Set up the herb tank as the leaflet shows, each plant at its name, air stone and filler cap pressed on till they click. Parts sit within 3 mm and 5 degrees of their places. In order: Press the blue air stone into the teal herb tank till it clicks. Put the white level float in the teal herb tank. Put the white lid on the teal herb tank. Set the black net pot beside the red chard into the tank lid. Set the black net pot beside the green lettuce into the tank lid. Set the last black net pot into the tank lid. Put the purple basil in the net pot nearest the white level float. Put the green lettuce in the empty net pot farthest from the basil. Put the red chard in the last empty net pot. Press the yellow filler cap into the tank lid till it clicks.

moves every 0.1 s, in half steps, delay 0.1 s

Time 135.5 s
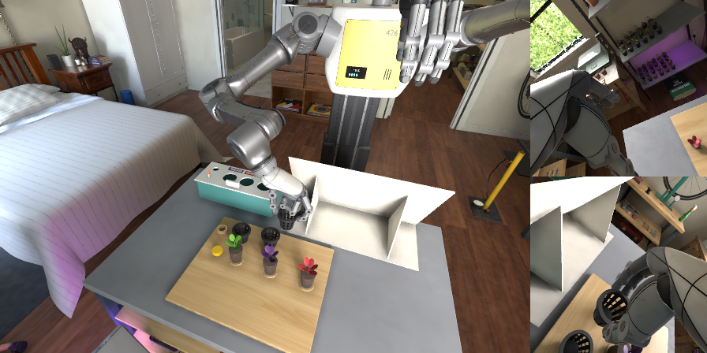C537 R515624384500600499595500468049t513516634i526582636m507583635r489544562e463578470 L556522360500600500520500598104t509510633i525388635m506387635r489387631e646500398

R424498585503502499500t500511499
R443500596502504501500t500511499r500502499
R462500608t500511499
R486498615501504498500t500512499
R501500617t500512499
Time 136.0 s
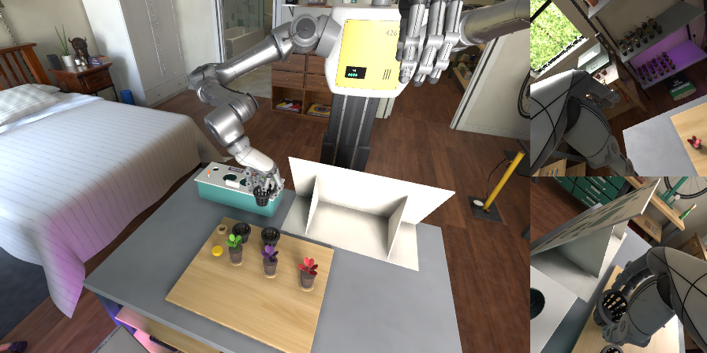C537 R499624408500600499594500465050t513516634i526581636m507582635r489547560e450572494 L556522360500600500520500598104t509510633i525388635m506387635r489387631e646500398

R510502613503502499500t500511499e477462591
R511506604502502501500t500511499
R509514575t500511498
R509522545t499511498
R506516517t499511499
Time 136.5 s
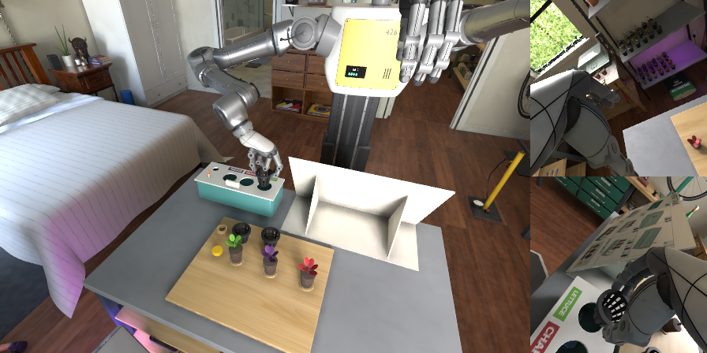C537 R501626432500600499593500463049t513516634i526581636m507582635r489547560e444563518 L556522360500600500520500598104t509510633i525388635m506387635r489387631e646500398

R503506506503500499500t499511499
Rt499511499
Rt499512499
R502498504t499512499
R502512504t499511499
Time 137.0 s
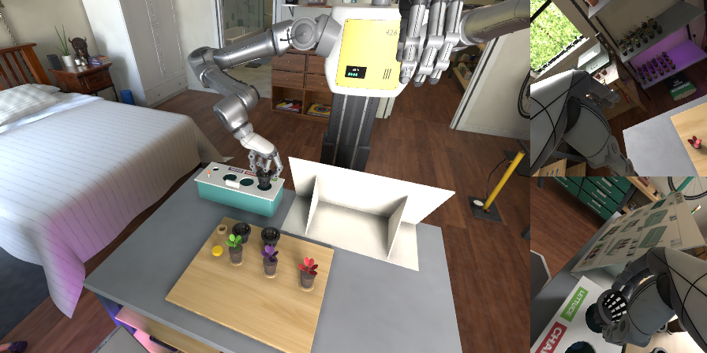C537 R501627433500600500593500463049t513516634i526581636m507582635r489547560e444563520 L556522360500600500520500598104t509510633i525388635m506387635r489387631e646500398

R504528505t499511498
R504540505t499511498
R503542502t499511498
R502534501t499511499
R503524502t499509499i500496499m500496499
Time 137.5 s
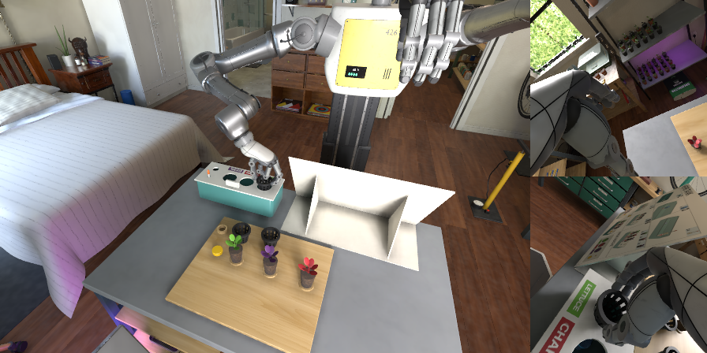C537 R501636434500600501593500463049t513516634i526581636m507582635r489547560e446568520 L556522360500600500520500598104t509510633i525388635m506387635r489387631e646500398

R502512504t500503500i500499500m500499500
Rt500499500i500501500m500501500
hold
Ri500501500m500501500
Rt500499500i500501500m500501500
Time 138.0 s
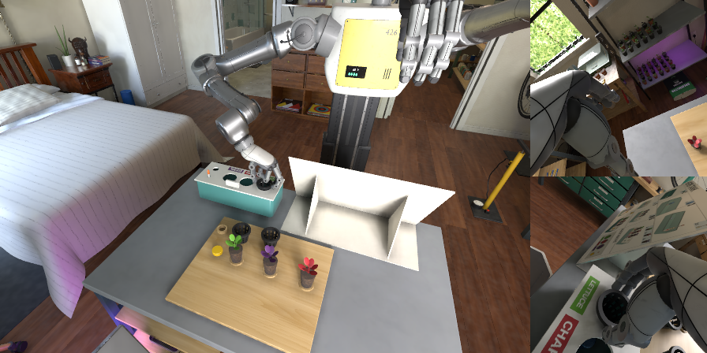C537 R501639434500600500593500463053t513514634i526583636m507584635r489547560e447570520 L556522360500600500520500598104t509510633i525388635m506387635r489387631e646500398

Rt500497500i500503500m500503500
Rt499495500i500507500m500506500r500499503
Rt500497500i500506500m500504500r500499506
Rt500501500r500499506
Rt500502500r500499506
